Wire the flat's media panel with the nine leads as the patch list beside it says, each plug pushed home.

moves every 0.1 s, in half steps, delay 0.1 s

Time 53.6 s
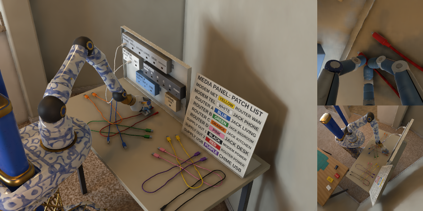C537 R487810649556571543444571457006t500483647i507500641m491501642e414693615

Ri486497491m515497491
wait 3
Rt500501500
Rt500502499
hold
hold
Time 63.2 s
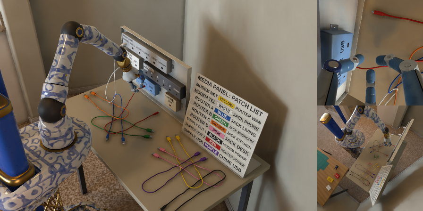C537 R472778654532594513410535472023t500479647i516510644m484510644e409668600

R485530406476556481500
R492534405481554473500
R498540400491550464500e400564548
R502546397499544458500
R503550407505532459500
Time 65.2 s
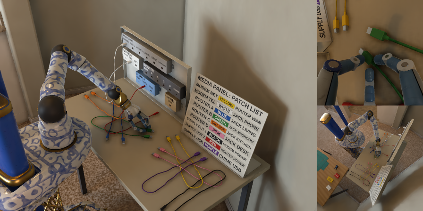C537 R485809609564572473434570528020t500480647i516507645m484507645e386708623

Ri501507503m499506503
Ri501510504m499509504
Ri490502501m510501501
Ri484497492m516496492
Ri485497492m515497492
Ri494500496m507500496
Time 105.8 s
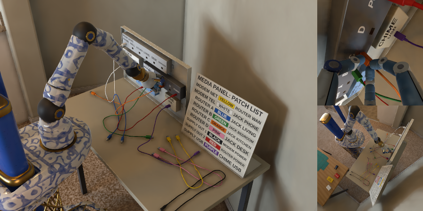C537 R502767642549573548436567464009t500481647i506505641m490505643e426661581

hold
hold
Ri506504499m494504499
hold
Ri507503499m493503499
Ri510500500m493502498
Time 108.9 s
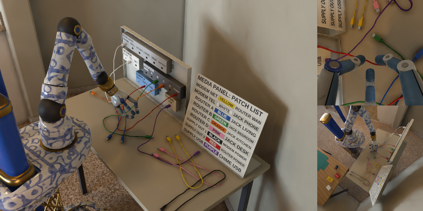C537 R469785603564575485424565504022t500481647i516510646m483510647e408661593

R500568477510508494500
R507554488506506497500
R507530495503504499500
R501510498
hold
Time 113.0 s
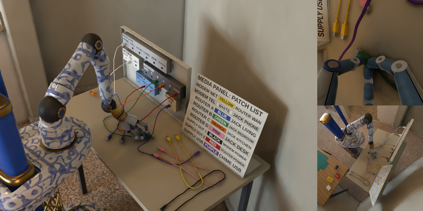C537 R483810594569572492428569508007t500481646i506499641m491501643e427685606

Rm515498491
Rt500501500
hold
hold
R500470500502498501500
R497440501502494501500
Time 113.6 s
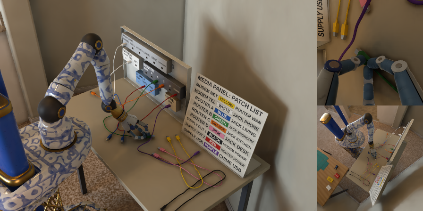C537 R483810594569572492428569508007t500481647i506499641m491501643e427685606

R494416503502492501500
R491404511502492501500
R489398526503488502500
R489396540503482502500
R490400550504478500500e434430430
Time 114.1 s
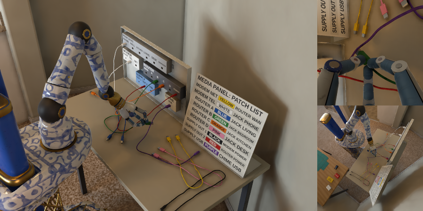C537 R482787597568573500427568503006t500482647i506499641m491501643e416663591

R492402558506474501500e440442428
R498406563506472501500e455454430
R506410566504468500500
R513412570504466500500
R514414571506464501500
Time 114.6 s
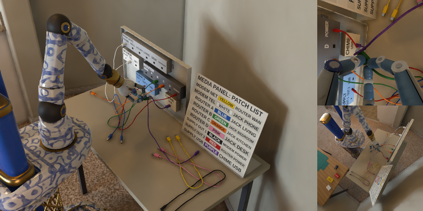C537 R480761614565574520427567488006t500482647i506499641m491501643e403648572

R515422566505466503500t500499500e468494491
R518428561503468502500e454504524
R523440564504470500500e480510530
R539466557504474500500i486497491e521514528
R549492547504480500500m514499493e541518533
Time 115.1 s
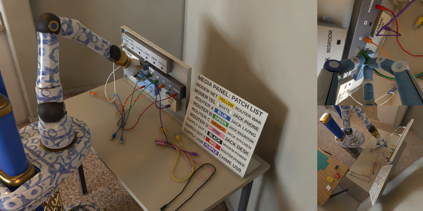C537 R485742632553574541432567468007t500481647i506500641m492500642e395648573

R544512535504488500500
R529516522503494499500
R513508505
hold
hold
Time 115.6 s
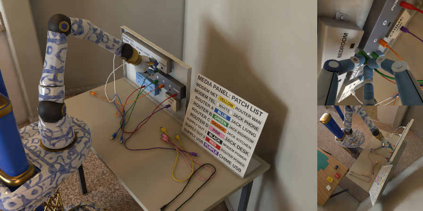C537 R494743641548573548436567462006t500481647i506500641m492500642e402652580

hold
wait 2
R501500498
hold
hold
R500500500498500499500
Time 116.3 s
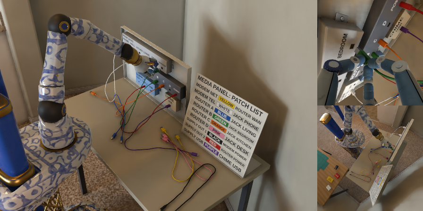C537 R494743641548573549436567463006t500481647i506500641m492500642e403652580

R501500503491498495500
R501498505483496490500
R503498506480496486500
R501498505482498487500
R502496504489500491500
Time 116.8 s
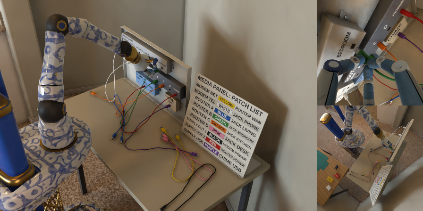C537 R494743642553574541442567453006t500481647i506500641m492500642e399654584

R501498503495500497500
hold
hold
R502500501
R505498503500498500500
R509498505
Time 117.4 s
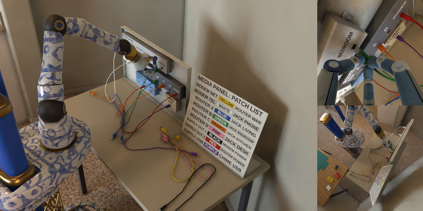C537 R495742642554575538444566450006t500481647i506500641m492500642e396656588

R509498505
R508500507
R508498507
R509496508
R513496510
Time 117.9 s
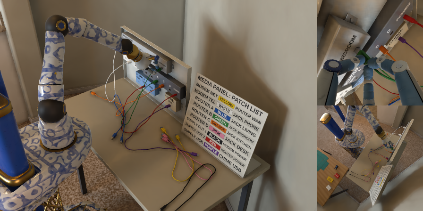C537 R497742644554575539444566450006t500481647i506500641m492501642e397657589

R516496512
R516496512500500500500
R518498513
R520500514i486492490m513494492
hold
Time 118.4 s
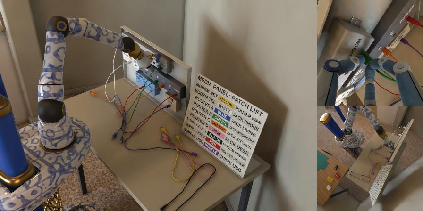C537 R499741645554575538444566450008t500481647i506504642m492504643e398659592

R513500510i486492490m514494492
hold
hold
hold
hold
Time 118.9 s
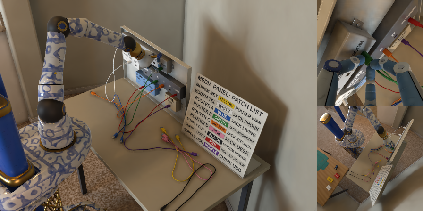C537 R499741646553575538444565449009t500481647i506506642m492506643e398659593

hold
Ri490493493m511495494
Ri506504499m494504499
hold
Ri507503499m493502499
Ri510500500m492502499
Ri514498503m493503500
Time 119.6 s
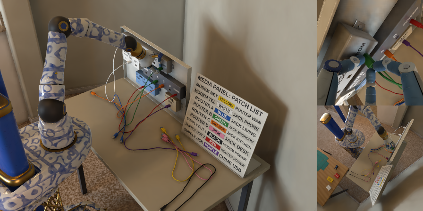C537 R501741647554575538444566450017t500481647i508511639m486509642e399660593

R502502501i516500505m497502502
Ri503500504m500500503
Ri497501503m502499503
Ri494500502m502499502
Ri496500502m501499502
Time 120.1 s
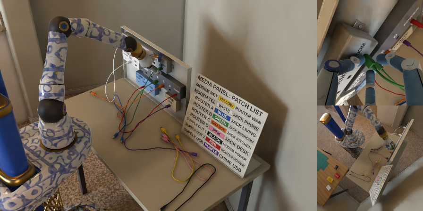C537 R501741647554575539444566450025t500481647i519510644m483510644e399660593

hold
Ri499500501
R499496497
R486476488503502499500m500500501
R477456473504506500500
R485456443505512503500
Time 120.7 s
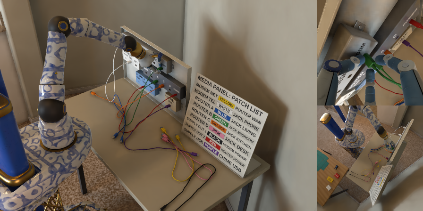C537 R500739646554574539444567451023t500481647i517510646m483510646e397658591

R504470417504518505500
R528496403502526504500
R544518401502532501500
R551532400501534498500
R551540400500536493500
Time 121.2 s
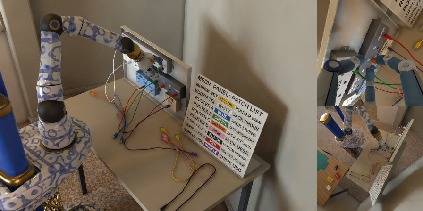C537 R503734624560574531435567465023t500481647i517510646m483510647e395653583

R549548404497534489500
R546556409497532489500
R541558417496528491500e584492447
R536554426497526494500e581500452
R534560437500522496500e577512471
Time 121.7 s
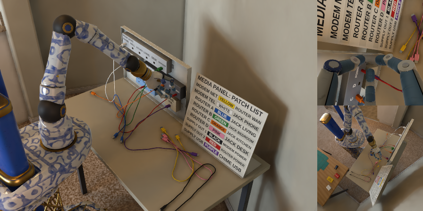C537 R516748598572569510432572485023t500481647i516510646m483510647e411652576

R533574436503522499500
R533588436505524503500
R530594441506524506500
R525598445508528507500
R520600449507532504500
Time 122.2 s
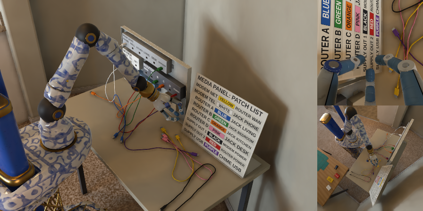C537 R525769580572569495431572502023t500481647i516510646m483510647e433660573

R514600455503534502500
R513592466500532500500
R511580477498526499500
R511566488497516501500
R509546496497508501500
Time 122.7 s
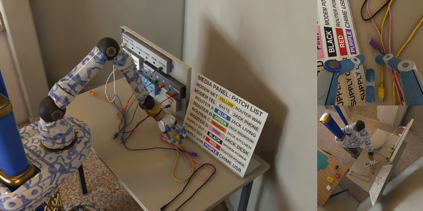C537 R530795568567571477433571524023t500481647i516510646m483510647e449679580

R503522499
R500504500
hold
hold
Ri502501501m499501500
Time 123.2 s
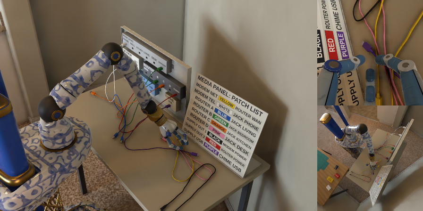C537 R531801568566571474434571526023t500481647i516510646m483510647e451685583

hold
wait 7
R529506487
R557514473
R560524472
R547528479
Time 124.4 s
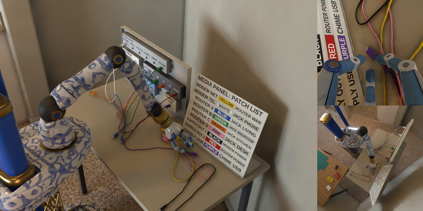C537 R539804564566571474434571526025t500481647i518511647m482511647e454688582

R528528488
R512524495
R503514499
hold
Rm499502500
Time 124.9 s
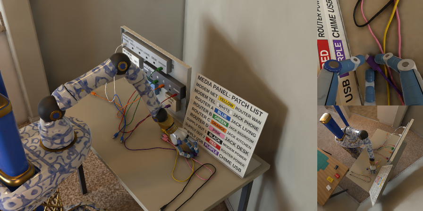C537 R543809562566571474434571526023t500481647i518508646m482509646e459695580

Rm499503501
Rm498504501
R497504501m498506501
R494504503m498507501
R490504506m498508501
R487504506
R485504505m498509503
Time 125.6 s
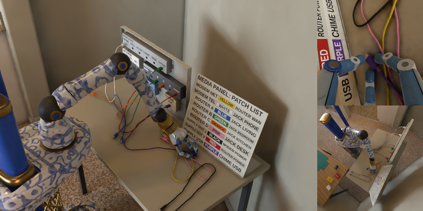C537 R542809562566570474434571526024t500481647i518507646m482510646e459695580

R485506505i500503500m497509503
Rm498508503
Rm498509503
Rm497510503
Rm496511503
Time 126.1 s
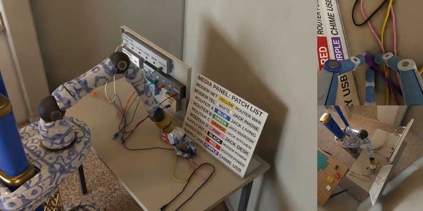C537 R540809563566570474435571526023t500481647i518508646m483510647e458694580

Rm495512503
Rt500504500i492498501m497507502
Ri485494493m502501501
Rm512494496
Ri486494492
Ri487494491
Ri488494490m506497497
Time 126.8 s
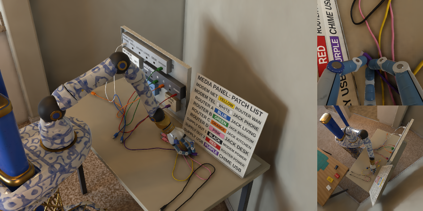C537 R540810564566571474434571526005t500485647i504502640m490506645e459694580

Ri488494491
Ri492498495
Ri497500499
Ri500502501
hold
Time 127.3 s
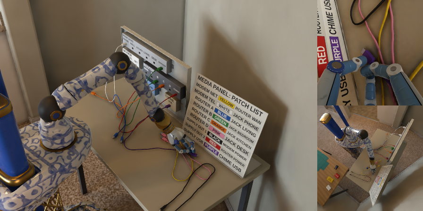C537 R540810563566571474434571526006t500485647i492494631m494504643e459694580

hold
Rt500496500i503503505m496502504
Ri512508510m489505503
hold
Ri513508509
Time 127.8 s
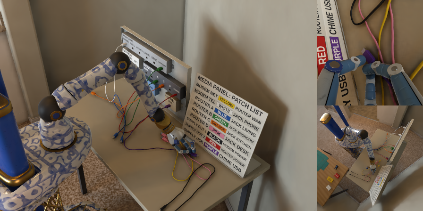C537 R540810563566571474434571526007t500481647i497498636m489507646e459694580

R500500500i512507507m492505500
Ri513507506m492506501
Ri513509507m491508502
Ri513511507m492509503
Ri511513506m494508504
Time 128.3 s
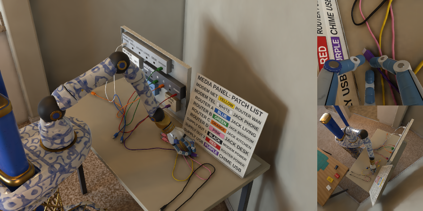C537 R540809563566571474434571526021t500481647i512506645m480510645e458694580

Ri511509503m498507503
Ri507505502m502505503
Ri504503501m504504502
Rm505503502
R497496498i502503501
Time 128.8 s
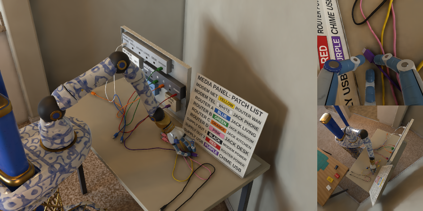C537 R540809564566571474434571526022t500481647i516507646m482510647e458694580

R491476499m502505501
R480466507m499504500e477470512
R463470516m497499499
R458480517m497497499
R461486515
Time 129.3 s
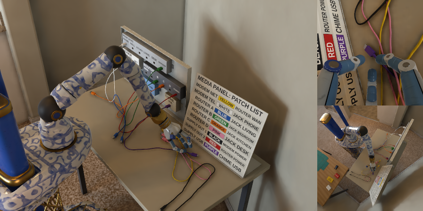C537 R534803566566571474434571526025t500481647i518510646m484513647e454688582

R473492510
hold
hold
hold
Ri495498500m504497500
hold
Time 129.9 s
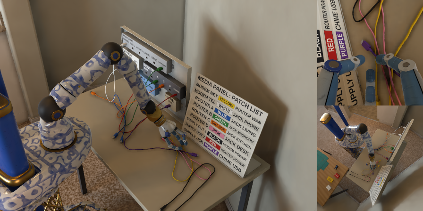C537 R530802567566571474434571526024t500481647i518510646m482511647e451684583

hold
hold
hold
hold
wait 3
R523508488
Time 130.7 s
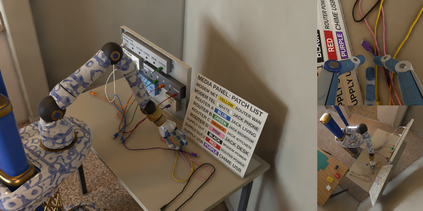C537 R530802567566571474434571526018t500481647i513508646m486508647e451684583

R546516476
R548526477500502500500
R535530483
R518528492
R507524495
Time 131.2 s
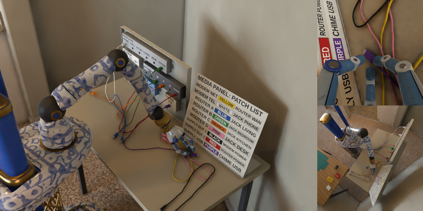C537 R539808563565571473434571526018t500481647i513508646m486508647e457692581

R503514499
hold
hold
Rm500503500
hold
Rt500504500i486494492m500502501
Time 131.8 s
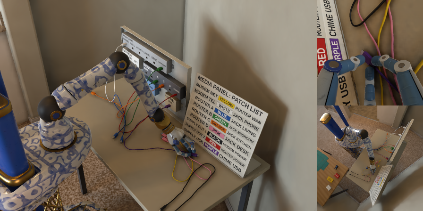C537 R540810563566570473435571526015t500481647i512505645m487507646e458694581

Rm514493492
R500504500i486494491
Ri487494490
Ri488496491
Ri490498493
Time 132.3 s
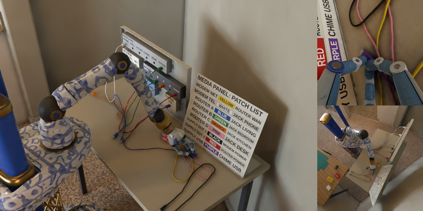C537 R540810562566571473434571526002t500484647i502497638m492503643e458695581

hold
Ri496502498
hold
hold
Rt500496499i506506507m493502503
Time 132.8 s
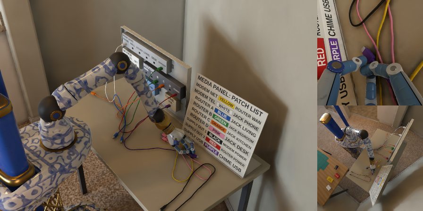C537 R540810562566571473434571526004t500485647i493493631m497504641e458695581

Rt500496500i511509510m488505505
Rm488505505
Ri512509509m488504503
Ri512509508m487505504
Ri513509507m487507504
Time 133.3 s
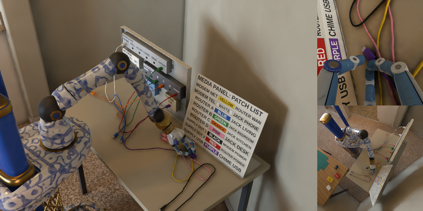C537 R540810562566571473435571526009t500481647i503501640m486507645e458694581

Ri513510507m486510505
Ri512512507m490511504
Ri511513506m495512503
Ri511514506m499513503
Ri511514506m503512502
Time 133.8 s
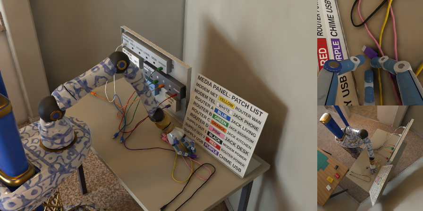C537 R540809563566570473435571526019t500481647i509505643m479509647e458694581

Ri512513506m506511501
Rm509509500
R497500498i513510506m510508498
R492482498i514509506m508507498
R482470503i516507505m502502498
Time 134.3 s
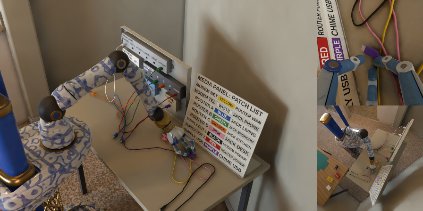C537 R539808563566571474435571526022t500480647i515511647m489515647e458693581

R465472512i513502502m496495499
R458480517i500496499m493493501
R463486516i492494497
R473492510i490495497
Ri493497498
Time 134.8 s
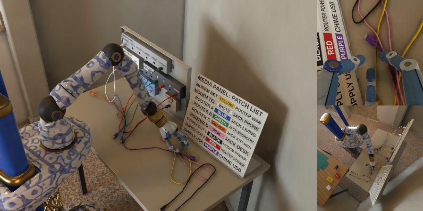C537 R530802566566571474435571526026t500480647i522512648m485510646e452685582

hold
Ri498499499m499500500
hold
R510502490
R529506473500502500500
R542508460
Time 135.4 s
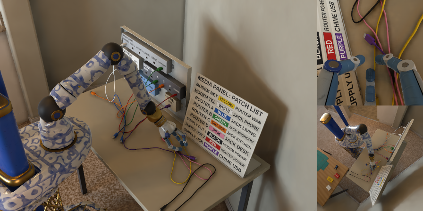C537 R531802565566571473435571526023t500480647i517509646m484510647e453686581

R548508456500502500500
R543514462500502500500
R529524473
R518526485
R508524493501502498500
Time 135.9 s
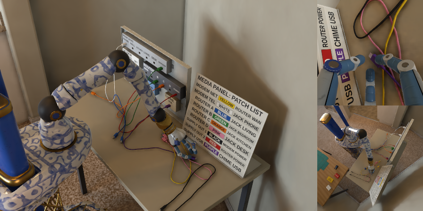C537 R541806556565571472435571527023t500480647i517509646m483510647e459691577

R503516499
hold
R502506501
hold
hold
Rt500504500i490499499
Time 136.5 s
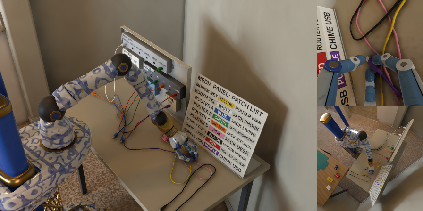C537 R542809555565570471435571528020t500480647i515505644m483509646e461694577

Ri485496492m507497501
Ri485496492m513493494
Ri484498491
Ri483501491
R500500500i482502491
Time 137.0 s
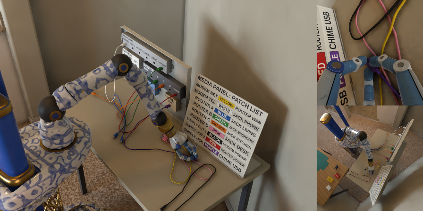C537 R542810555565571472435571528013t500484647i510501642m484505647e461695576

hold
Ri483500491m514498494
hold
Ri484498491m514501495
hold
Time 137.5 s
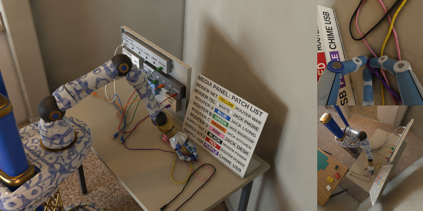C537 R542810555565570472435571528012t500484647i509503642m482504646e461695576

hold
hold
R507482500500496500500
R518466501500490500500
R534476501500484500500
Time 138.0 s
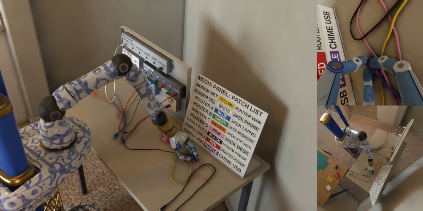C537 R543808555565571472435571527013t500484647i508503642m482504646e461693576

R546500501500480500500
R535516499500484500500
R512522500
R502514501
hold
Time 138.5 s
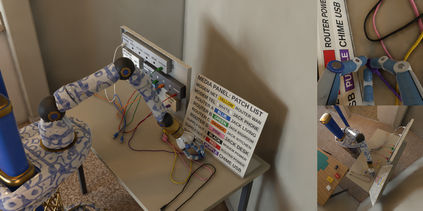C537 R551808555568571481432571519012t500484647i508504643m483504646e464695569

hold
hold
Rt500497500i506504499m494503500
Rm493504500
Rt500497500i507504499m493504499
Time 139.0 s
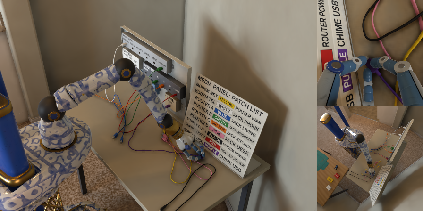C537 R551809556568571481432571519015t500483647i509505642m481505646e465695569

Ri508504500m496503500
Ri507504503m502502501
Ri504502504m505502501
Ri500500503
Ri500500503m504500500
